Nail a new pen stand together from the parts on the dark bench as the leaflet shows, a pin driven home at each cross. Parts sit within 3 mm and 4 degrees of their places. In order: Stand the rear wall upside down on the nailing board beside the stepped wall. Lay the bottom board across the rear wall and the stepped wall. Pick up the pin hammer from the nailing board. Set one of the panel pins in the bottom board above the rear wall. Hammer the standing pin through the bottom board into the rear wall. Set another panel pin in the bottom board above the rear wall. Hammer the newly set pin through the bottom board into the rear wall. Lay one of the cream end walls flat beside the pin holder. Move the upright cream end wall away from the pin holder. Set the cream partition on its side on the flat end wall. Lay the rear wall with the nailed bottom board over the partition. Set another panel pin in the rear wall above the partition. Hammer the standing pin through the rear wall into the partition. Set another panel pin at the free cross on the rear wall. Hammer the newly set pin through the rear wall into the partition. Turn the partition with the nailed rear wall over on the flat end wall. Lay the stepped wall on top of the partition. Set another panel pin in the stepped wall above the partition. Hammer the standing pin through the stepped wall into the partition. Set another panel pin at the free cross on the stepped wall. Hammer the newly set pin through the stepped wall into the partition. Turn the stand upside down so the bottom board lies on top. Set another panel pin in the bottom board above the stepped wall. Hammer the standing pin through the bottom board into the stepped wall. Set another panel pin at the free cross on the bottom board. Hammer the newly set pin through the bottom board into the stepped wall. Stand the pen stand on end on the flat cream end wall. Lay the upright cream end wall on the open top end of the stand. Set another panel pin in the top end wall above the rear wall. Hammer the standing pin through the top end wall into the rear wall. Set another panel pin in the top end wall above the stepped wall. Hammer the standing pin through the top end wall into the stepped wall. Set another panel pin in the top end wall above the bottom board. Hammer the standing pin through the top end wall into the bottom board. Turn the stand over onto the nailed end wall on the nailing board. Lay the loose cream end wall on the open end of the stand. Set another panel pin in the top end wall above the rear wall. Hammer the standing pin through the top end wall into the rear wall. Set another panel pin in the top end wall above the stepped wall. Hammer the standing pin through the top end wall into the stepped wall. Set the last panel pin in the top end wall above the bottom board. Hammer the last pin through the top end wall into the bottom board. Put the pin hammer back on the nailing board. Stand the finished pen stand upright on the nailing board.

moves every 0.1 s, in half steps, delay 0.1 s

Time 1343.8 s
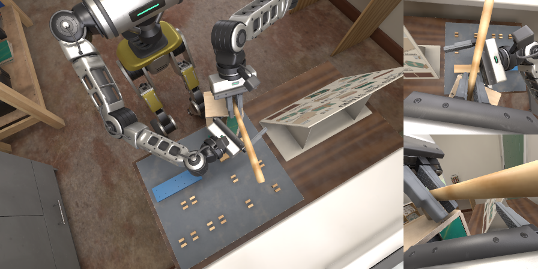C570 R529645317575500566566503425108e425653315 L516638314512590458404500472012e551605393

hold
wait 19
R506488499
R506496499
R504502499506502507500
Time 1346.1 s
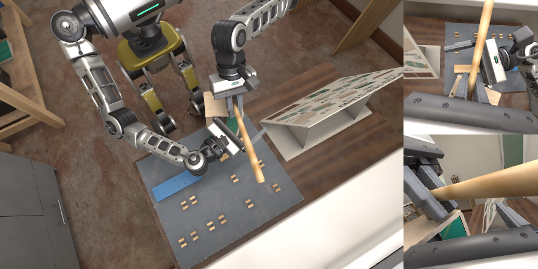C570 R529645317575499566566504425108e425653315 L516638314513590458404500472012e551605393

R504510497
R502518498
R501524496
R499524494
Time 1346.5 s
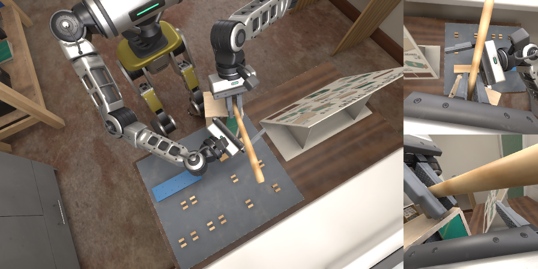C570 R528648317575500566566506425108e425653316 L515638314513589457404500472012e551605393

R499520494499500504500
R499514496
hold
hold
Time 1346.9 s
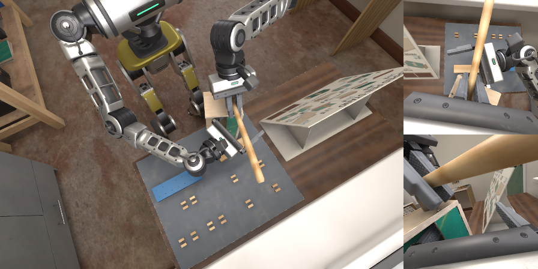C570 R528651317575502566566507425108e424654316 L515638314513589457404500472012e551605393

hold
R505502497
R509502496
R512502498
R511502496
R509500496
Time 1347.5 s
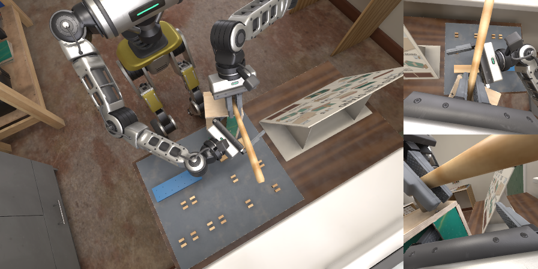C570 R528651317575502566566507425108e425654316 L516638314513589457404500472012e551605393

R509498496
hold
hold
hold
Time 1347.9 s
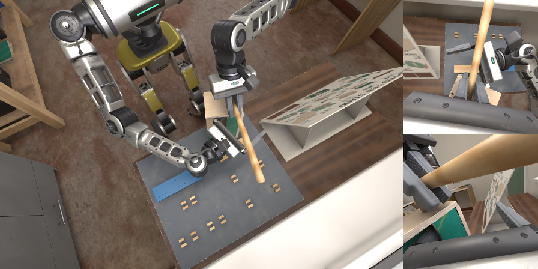C570 R529650317574502567567506426109e426653316 L516638314513589457404500472012e551605393

R507498496
R509496496
R509496496
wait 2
R509496496
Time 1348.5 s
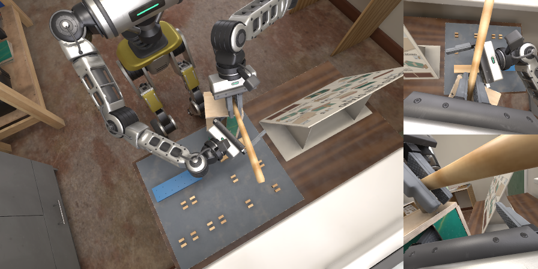C570 R529650317574502567567506426109e426653316 L516638314513589457404500472012e551605393

hold
R510496498
hold
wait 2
R510496498
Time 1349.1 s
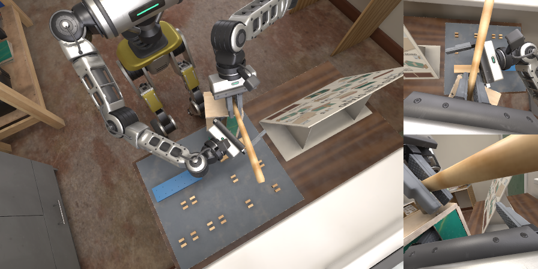C570 R529650317574502567567506426108e426652316 L516638314513589457404500472012e551605393

R510494498
hold
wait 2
R510496498
R510494498
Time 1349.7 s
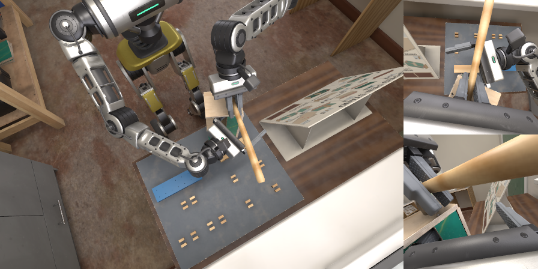C570 R529649317574502567567506426108e426652315 L516638314513589457404500472012e551605393

hold
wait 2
R510496498
R510494498
hold
